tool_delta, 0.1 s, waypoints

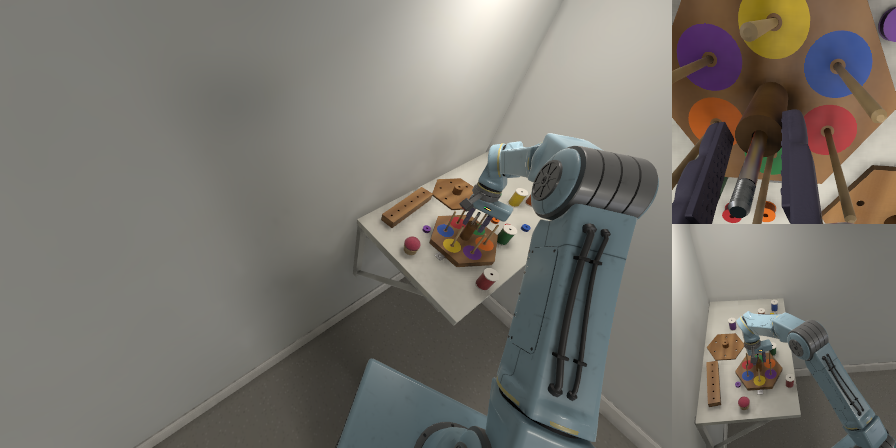R 389 571 499, -17 97 -19, -75 0 66, 34. Base. Camera 656, 0 76 65, 100 0 0

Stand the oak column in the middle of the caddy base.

R511501457500500500500 B500500500
